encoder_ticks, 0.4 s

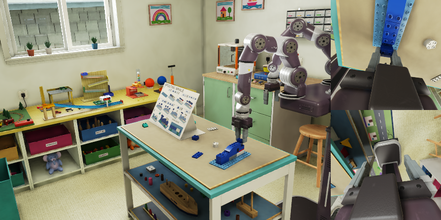R joints -30 27 20 114 0 20 31, 349 -21 165, 0 0 -100, 0 -100 0, 94. L joints 70 21 47 107 0 5 29, 152 446 92, 0 0 -100, 99 16 0, 30. Torso joints 741. Base. Camera -860 1507 731, 82 -49 -31, -53 -85 -5
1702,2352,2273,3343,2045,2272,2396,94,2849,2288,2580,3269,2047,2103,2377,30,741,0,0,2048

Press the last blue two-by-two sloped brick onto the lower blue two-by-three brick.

1702,2352,2273,3343,2045,2272,2397,94,2846,2297,2582,3264,2015,2095,2410,0,741,0,0,2048
